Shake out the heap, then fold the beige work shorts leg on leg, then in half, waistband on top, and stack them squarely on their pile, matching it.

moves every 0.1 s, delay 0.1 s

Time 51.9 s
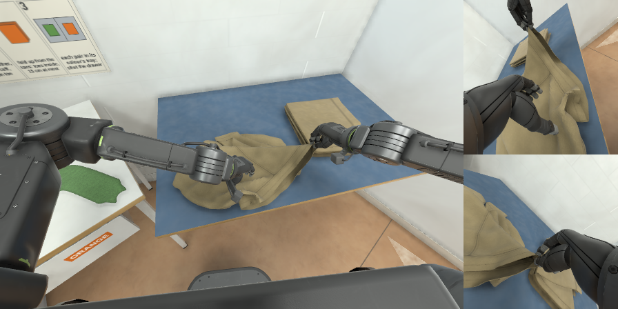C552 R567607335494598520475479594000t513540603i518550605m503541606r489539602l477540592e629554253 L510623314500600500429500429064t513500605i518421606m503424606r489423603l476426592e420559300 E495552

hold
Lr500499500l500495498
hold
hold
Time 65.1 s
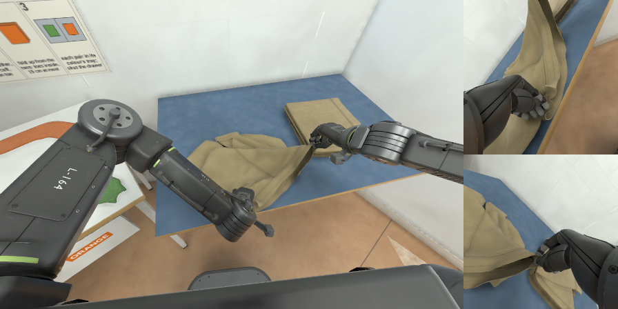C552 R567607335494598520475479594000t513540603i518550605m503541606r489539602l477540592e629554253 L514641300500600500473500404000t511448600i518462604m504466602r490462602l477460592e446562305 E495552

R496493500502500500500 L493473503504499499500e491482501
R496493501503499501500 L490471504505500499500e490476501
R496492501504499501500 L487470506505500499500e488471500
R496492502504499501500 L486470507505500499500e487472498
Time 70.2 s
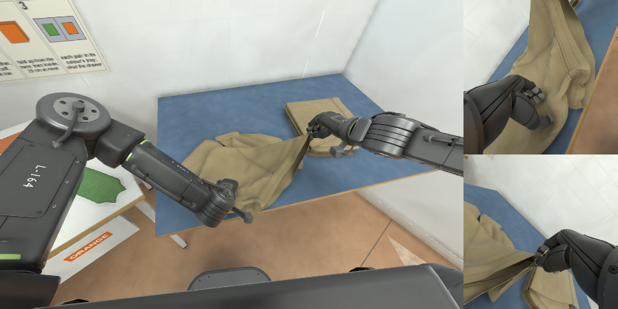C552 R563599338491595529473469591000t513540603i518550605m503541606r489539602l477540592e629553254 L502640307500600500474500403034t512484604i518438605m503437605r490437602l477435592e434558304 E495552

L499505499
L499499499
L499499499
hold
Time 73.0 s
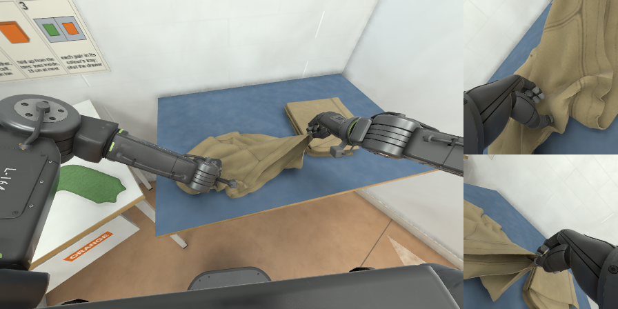C552 R563599339491595529473469591000t513540603i518550605m503541606r489539602l477540592e629553255 L490641328500600500490500401034t512484605i518438606m503437605r490437602l477435592e423556301 E495552

Lt501500499m501500500
hold
Li499498499
Lm500499500r499500500
L499499499
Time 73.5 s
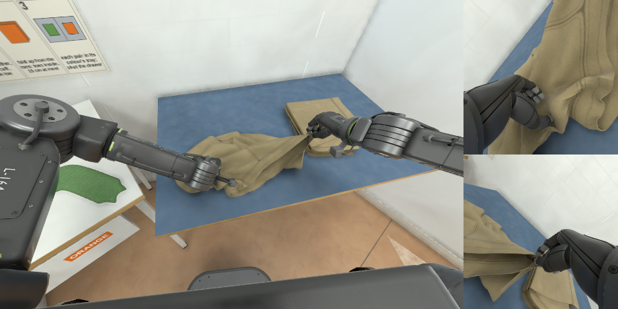C552 R563599338491595529473469591000t513540603i518550605m503541606r489539602l477540592e629553254 L489641329500600500490500400034t513484604i518438606m504438605r490437602l477435592e423556301 E495552

hold
L499498498
L499495498500499500500t500495500i501502500m500501500r500505500l500505500
L499492498t501488498i501506500m500504499
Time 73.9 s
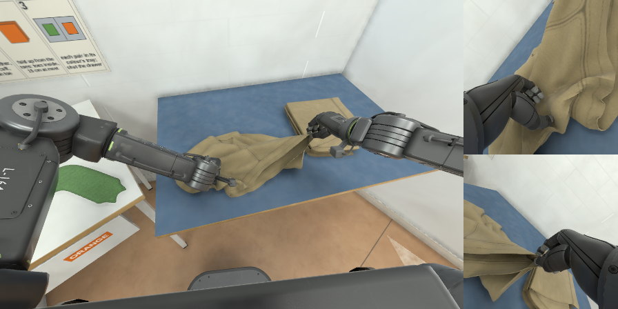C553 R563599338491595529473469591000t513540603i518550605m503541606r489539602l477540592e629553254 L489641328500600499491499400035t513484604i517436605m504437605r489437602l477435592e423556301 E495552

L500488499t501481496i500510499m500506499
L500486499500498500500t501488497i500507499r500503500l500503500
L500485498t499511502i500496501m500496501r500495500l500495500
L501485497500497500500l500495500
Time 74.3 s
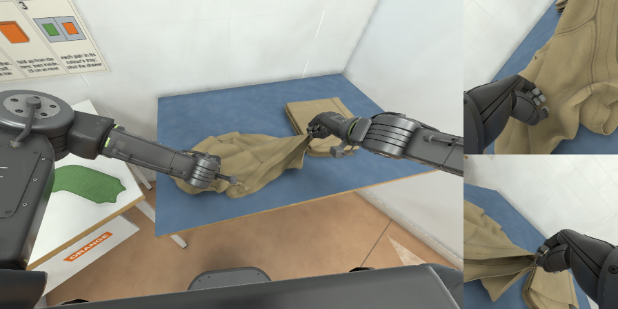C553 R563599338491595529473469591000t513540603i518550605m503541606r489539602l477540592e629553254 L489637328500600499492499400012t514468601i517445604m504443604r489443602l477441592e422554301 E495552

L502487496501497500500i500494501
L504490494501496500500
L507493490501495500500e511497504
L511494486501495500500e514497505
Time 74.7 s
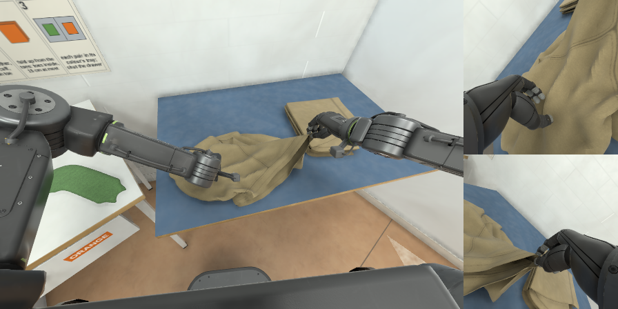C553 R563599338491595529473469591000t513540603i518550605m503541606r489539602l477540592e629553254 L490633327500600500496500400034t512484604i518438605m504437605r489437602l477436592e423552301 E495552

L514495482501495500500e522493507
L516496480500495500500e526493507
L517496479500495500500e527492507
L516497480501494500500e529494506
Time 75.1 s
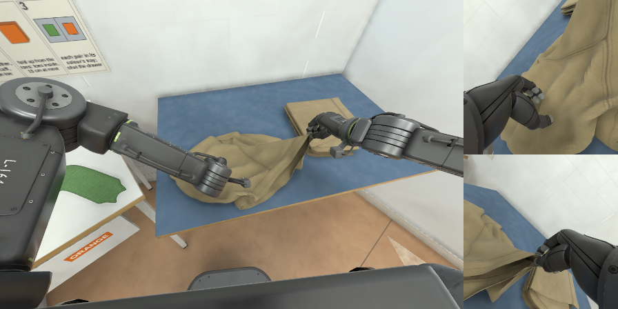C552 R563599338491595529473469591000t513540603i518550605m503541606r489539602l477540592e629553254 L496631321500600501503501400034t512484604i518438605m504437605r489437602l477436592e429550303 E495552

L513498482501495500500e526494505
L510501484501495500500e523494504
L507505487500495500500e523493503
L505511488500495500500e526497502
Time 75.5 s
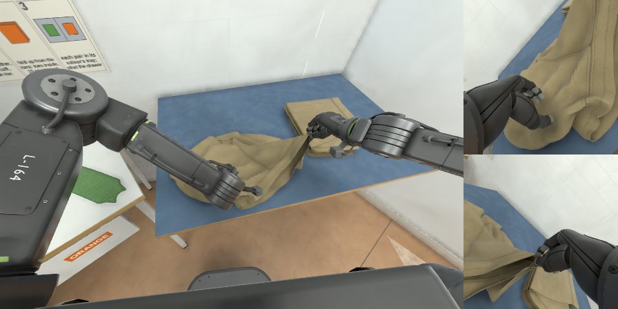C552 R563599338491595529473469591000t513540603i518550605m503541606r489539602l477540592e629553254 L500631315500600502509502400034t512484604i518438605m504437605r489437602l477436592e438548305 E495552

L504514491500495500500e523498502
L503514493501496500500e522503501
L501514496e516503501
L500512498e513503500
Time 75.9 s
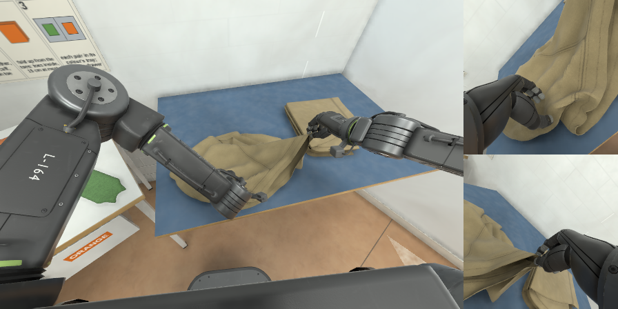C553 R563599338491595529473469591000t513540603i518550605m503541606r489539602l477540592e629553254 L502636312500600502515502401034t512484604i518438605m504437605r489437602l477436592e447547305 E495552

L499509501500499500500e508502500
L498506502
L498504504
L498503504
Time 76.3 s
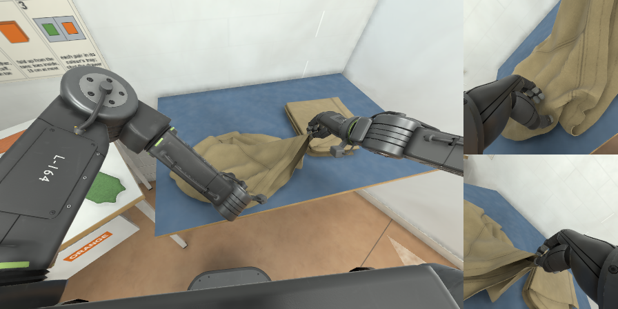C553 R563599338491595529473469591000t513540603i518550605m503541606r489539602l477540592e629553254 L502638313500600503516503401034t512484604i518438605m504437605r489437602l477436592e450548305 E495552

L498501505
L498500504
L499500503
L499500502
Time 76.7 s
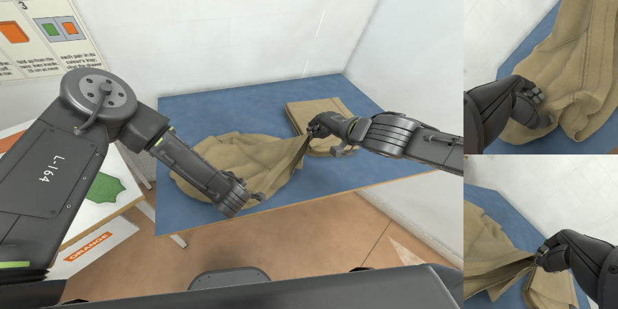C553 R563599338491595529473469591000t513540603i518550605m503541606r489539602l477540592e629553254 L501639315500600502516502401034t512484604i518438605m504437605r489437602l477436592e449548305 E495552

hold
hold
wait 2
L499501499
L499502499
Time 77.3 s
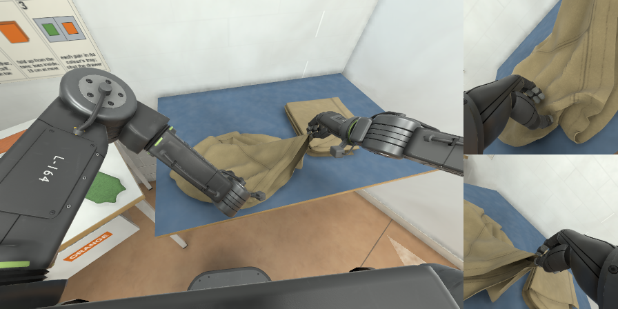C552 R563599338491595529473469591000t513540603i518550605m503541606r489539602l477540592e629553254 L501640315500600502516503401034t512484604i518438605m504437605r489437602l477436592e449548305 E495552

L499503499
L499504499
L499504499
L499505499
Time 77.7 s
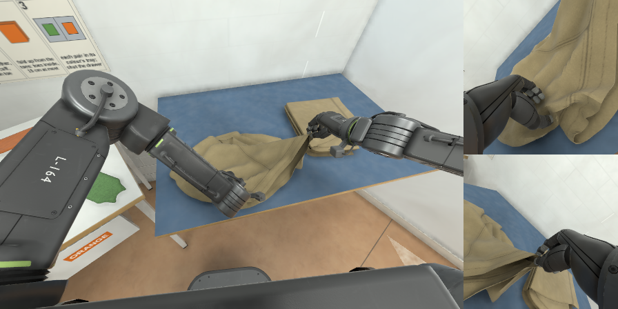C552 R563599338491595529473469591000t513540603i518550605m503541606r489539602l477540592e629553254 L501640315500600503516503401034t512484604i518438605m504437605r489437602l477436592e449549305 E495552

L499499499
L499499499
hold
hold
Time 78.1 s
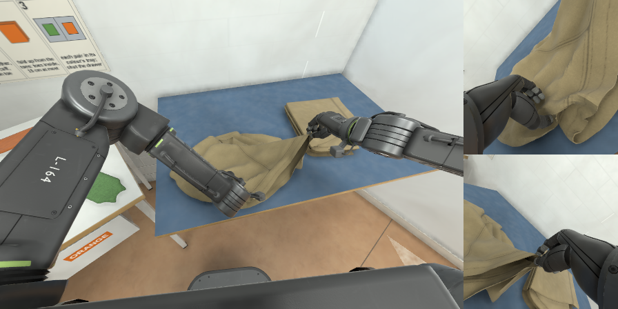C552 R563599338491595529473469591000t513540603i518550605m503541606r489539602l477540592e629553254 L501641315500600502516502401034t512484604i518438605m504437605r489437602l477436592e449549305 E495552

Lt501500500
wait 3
L499497499
R498500498 L499493499
R498502498 L499487500500501500500t500501501
R497504497499500499500 L500481500
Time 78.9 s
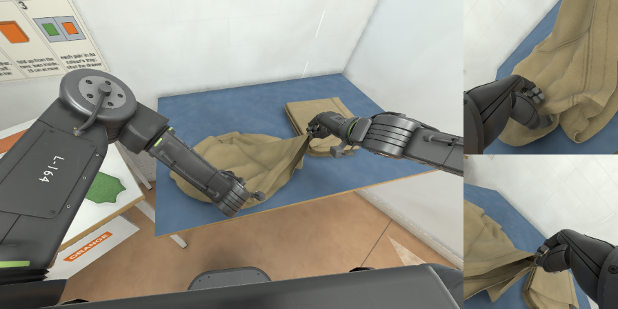C553 R563599338491595529473469591000t513540603i518550605m503541606r489539602l477540592e629553254 L501639315500600502516502401034t513484604i518438605m504437605r489437602l477436592e448549305 E495552

R496506497 L500477499500502500500
R495507497499500499500 L499475499500502500500t500499500e496479497
R495507496498500499500 L499476499501502500500t500499499
R495508496 L499478499500502500500
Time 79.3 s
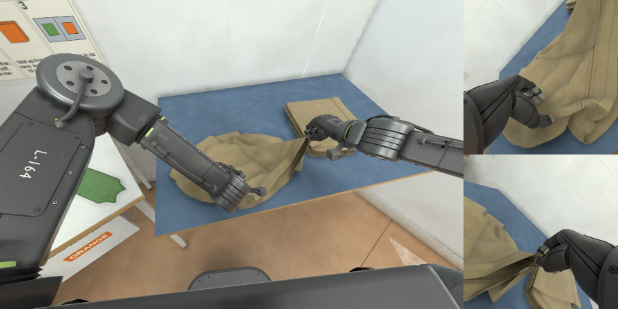C553 R562601338492596528472471592000t513540603i518550605m503541606r489539602l477540592e629553256 L501631315500600503514503401034t513484605i518438605m504437605r489437602l477436592e447543305 E495552

R494508496 L501482498500502500500
R494508496499500500500 L503485495500502500500
R494509496498500499500 L506488491500502500500
R494509496498500499500 L510490486500502500500e514489498
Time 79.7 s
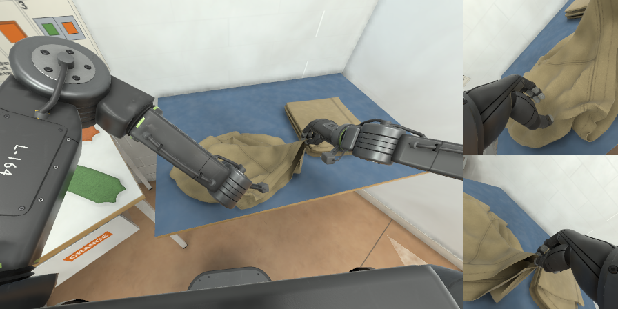C553 R560604337492596526472473592000t513540603i518550605m503541606r489539602l477540592e628552258 L502625315500600503511503401034t513484604i518438605m504437605r489437602l477436592e445538304 E495552

R495509496498500499500 L512492483500502500500e518490498
R495508496498500500500 L513494482500502500500
R496506497 L510497485
R497503498 L507498489e504507502
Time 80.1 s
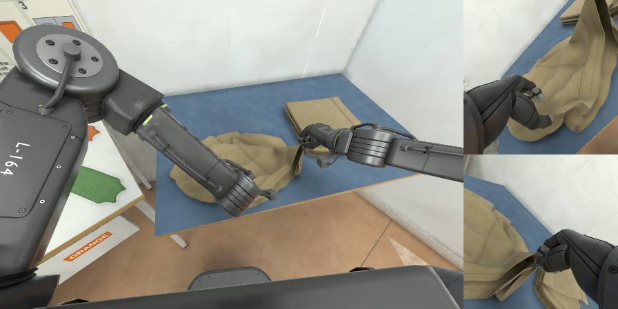C552 R559607336493597524472475593000t513540603i518550605m503541606r489539602l477540592e627552260 L506623310500600503509503400034t513484604i518438605m504437605r489437602l477436592e450535303 E495552

R498501499
hold
hold
hold
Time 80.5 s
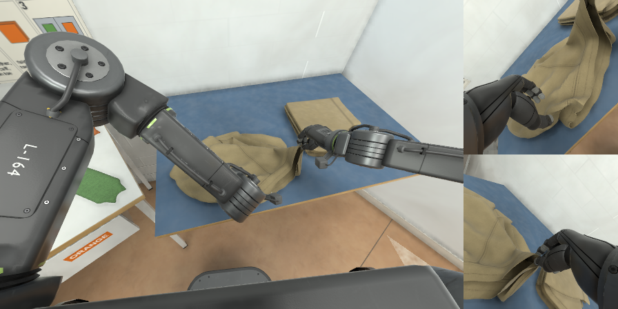C553 R558609335493597523472475593000t513540603i518550605m503541606r489539602l477540592e627552261 L508623307500600503509503400034t513484604i518438605m504437605r489437602l477436592e451537304 E495552

L500501497
L501502496
L502504493
L503507490e511502500
L504510488501501500500e515502500
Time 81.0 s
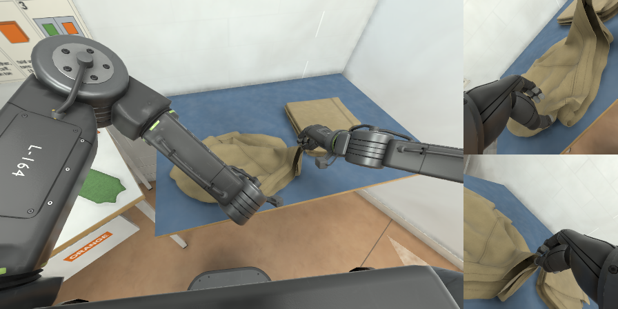C553 R558609335493597523472475593000t513540603i518550605m503541606r489539602l477540592e627552261 L508624306500600503509503400034t513484604i518438605m504437605r489437602l477436592e452537304 E495552

L504512487e519503499
L504514488e519505499
L503515490e515508500
L502516493e513510500
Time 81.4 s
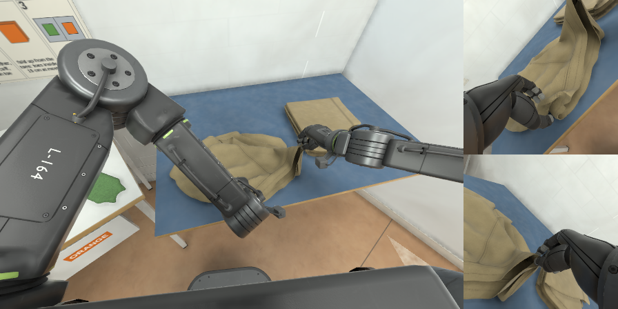C552 R558608335493597523472475593000t513540603i518550605m503541606r489539602l477540592e627552261 L510628302499600503508504400034t513484604i518438605m504437605r489437602l477436592e458538304 E495552

L501517496e508514501
L500519497e507517501
L500518498
L499515499
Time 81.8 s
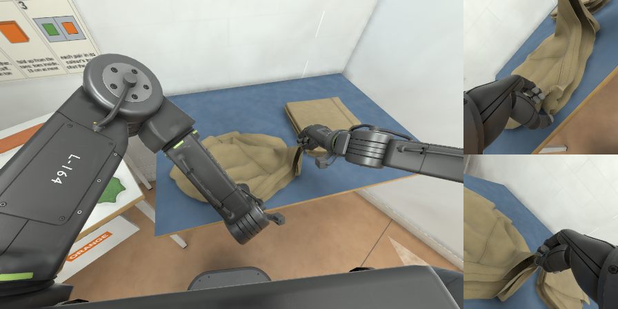C552 R558608335493597523472475593000t513540603i518550605m503541606r489539602l477540592e627552261 L511634301499600503508503400034t513484604i518438605m504437605r489437602l477436592e462543304 E495552

L499511500
L498507503e497509501
L498504506e492508502
L498501507e490507502
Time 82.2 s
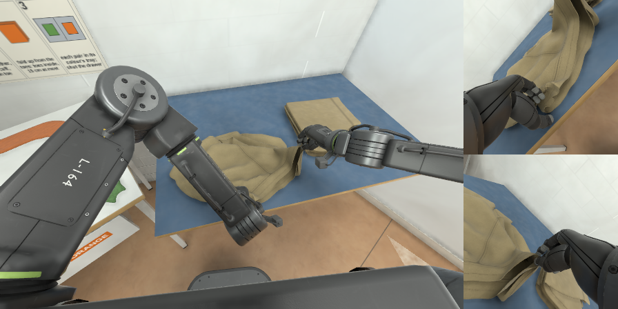C552 R558609335493597523472475593000t513540603i518550605m503541606r489539602l477540592e627552261 L510638301499600503508503400034t513484604i518438605m504437605r489437602l477436592e462547304 E495552

L498500505
hold
hold
hold
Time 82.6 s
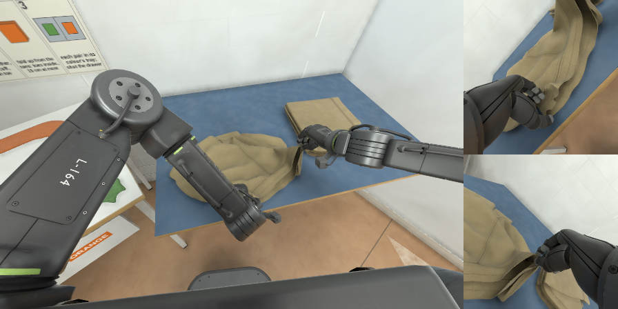C553 R558608335493597523472475593000t513540603i518550605m503541606r489539602l477540592e627552261 L510639303500600503508503400034t513484604i518438605m504437605r489437602l477436592e460549305 E495552

hold
L499501500
L499503500
L499504499
L500504499
